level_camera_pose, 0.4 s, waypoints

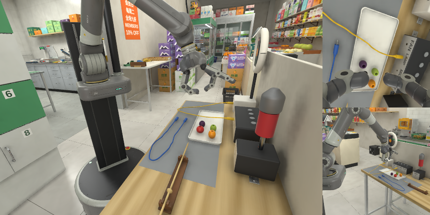R 170 205 644, 32 94 -11, 93 -33 -17, 22, tips 0 -24 158, 30 123 159, 0 21 160, -30 125 157. Camera 1159, -2 39 92, 100 6 0
R543551411532594489593467483022t500500500i500500500m500500500r500500500

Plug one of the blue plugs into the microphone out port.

R535552413526596502586476545022i500503497r500501500
